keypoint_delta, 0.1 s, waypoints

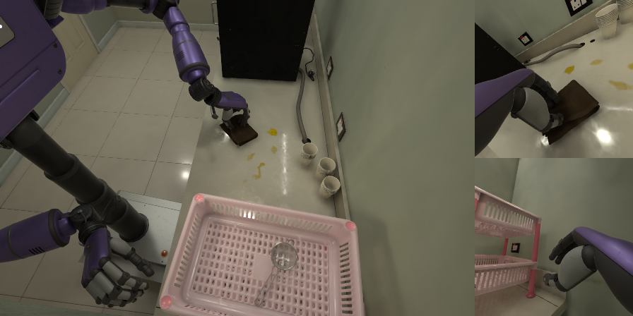R -324 868 101, 80 45 -40, 8 -74 -66, 50, tips 26 44 218, 37 120 220, 7 120 219, -22 121 213, -48 125 191. L -17 992 898, 4 100 1, -87 4 -49, 34, tips 26 -51 217, 41 -111 220, 11 -112 219, -17 -71 113, -37 -69 102. Camera 1031, -1 83 56, 100 1 0

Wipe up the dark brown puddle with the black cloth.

R500500498500503506502497500t500500500i500500499r500500500l500500500 L482500480492499497500501502t500501501i500501500m500500500r500500500l501500500
